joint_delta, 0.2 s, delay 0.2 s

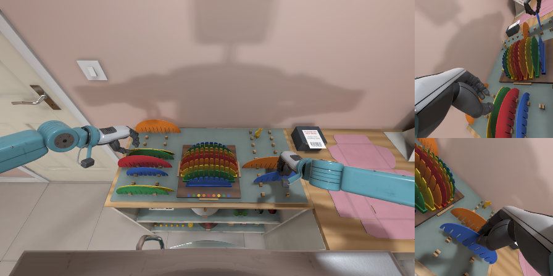R joints 47 65 -88 118 13 -53 81, 390 -280 146, 0 0 -100, 100 1 0, 0, tips 15 40 124, 21 52 126, 4 53 125. L joints 51 68 -75 103 77 -26 -10, 454 283 215, 10 -9 -99, -75 65 -14, 19, tips 15 -29 124, 21 -64 125, 4 -64 126. Torso joints 476. Base. Head 0 52. Camera 100 0 726, 61 0 -79, 0 -100 0

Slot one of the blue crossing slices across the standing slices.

R579507492522625566316501t501510497i499493497m500498499 Lt500500500i500500500m500500500 E499500
